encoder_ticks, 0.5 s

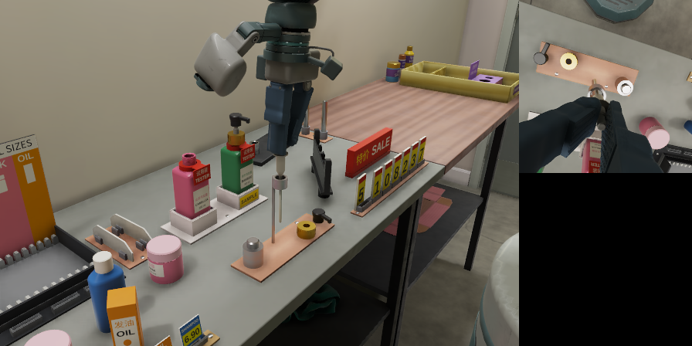R joints 4 24 114 9 42 -13, 514 -12 200, 1 10 -99, -4 99 10, 7. Torso joints 268. Camera 79 508 474, 61 -66 -43, -74 -67 -1
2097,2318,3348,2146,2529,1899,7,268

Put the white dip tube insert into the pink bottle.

2087,2249,3234,2126,2711,1942,0,268
